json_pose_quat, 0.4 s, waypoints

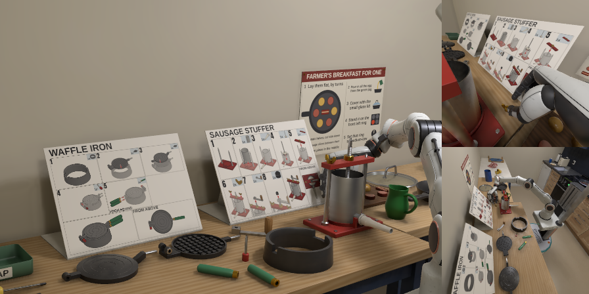R 696 -266 54, -12 47 -88, 88 47 12, 6, tips 21 47 176, 22 87 179, 9 62 106, -14 57 93, -31 56 85. Base. Camera -680 1251 691, 77 -59 -24, -60 -80 4
{"arm": {"position": [0.696, -0.266, 0.054], "rotation": [0.175, -0.486, -0.838, -0.176], "gripper": 0.006, "thumb": [0.021, 0.047, 0.176], "index": [0.022, 0.087, 0.179], "middle": [0.009, 0.062, 0.106], "ring": [-0.014, 0.057, 0.093], "little": [-0.031, 0.056, 0.085]}, "base": [0.000, 0.000, 0.000]}

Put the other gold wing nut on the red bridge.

{"arm": {"position": [0.695, -0.266, 0.024], "index": [0.022, 0.087, 0.178], "little": [-0.030, 0.056, 0.084]}}
